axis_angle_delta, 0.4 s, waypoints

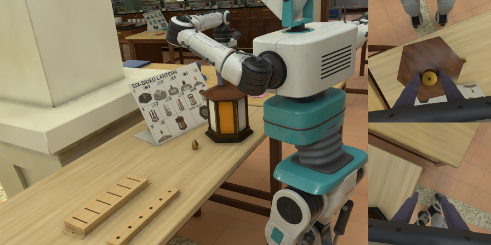R 330 -360 973, 0 0 -100, -85 -53 0, 62. L 432 -18 1072, 0 0 -100, -8 100 0, 53. Base. Camera -614 1001 1502, 74 -55 -38, -63 -77 -11

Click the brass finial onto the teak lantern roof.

right position: 0.0 0.0 0.0
left position: -0.1 0.4 4.2; rotation: -0.03 -0.02 -1.00 0.5
base: 0.0 0.0 0.0
